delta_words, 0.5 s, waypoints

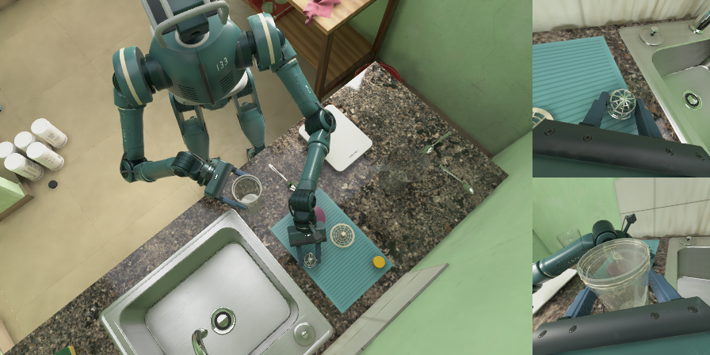R -98 1020 309, 89 27 -36, -37 -1 -93, 78. L 88 1138 126, 12 67 -73, -99 1 -14, 44. Base. Camera 2074, -4 94 33, 100 4 0

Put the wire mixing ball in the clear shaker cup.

R right 0 tipleft 1 close 14 L left 7 up 51 away 20 cw 3 close 10 B500500500
